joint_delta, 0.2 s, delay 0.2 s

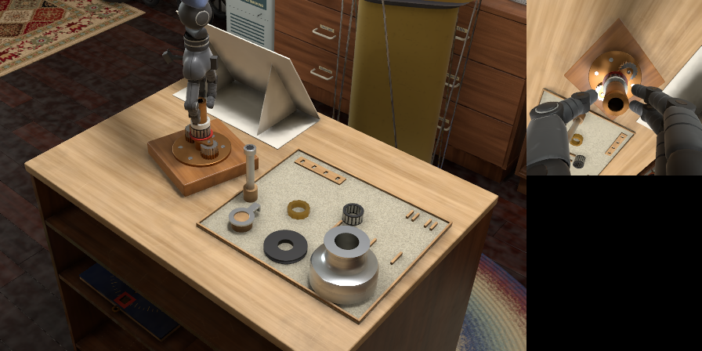R joints 107 66 -124 113 -71 -1 -45, 633 -485 173, 0 0 -100, -100 1 0, 55, tips 0 -39 176, 15 38 178, -15 38 178. Torso joints 834. Base. Camera 2101 -9 1175, -77 -16 -62, -21 98 0

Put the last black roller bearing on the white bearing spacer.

R531471510546476522601501t500500500i500501500m500500500 T498 B500500500
